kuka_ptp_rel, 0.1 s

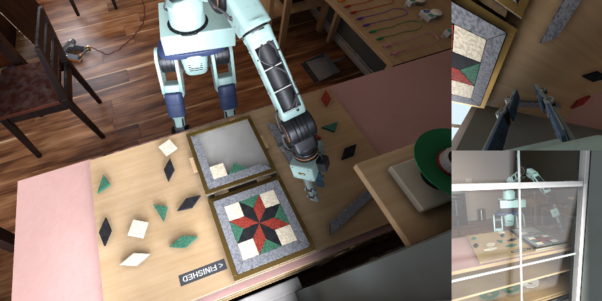R joints -18 63 6 68 15 31 -45, 676 310 78, 23 31 -92, -80 60 0, 41. Torso joints 386. Base. Camera 960 16 870, -51 5 -86, 16 99 -4

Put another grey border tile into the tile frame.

PTP_REL {A1 -2.58, A2 1.49, A3 -2.08, A4 -2.81, A5 0.84, A6 -1.04, A7 5.07}
GRIP(41.5)
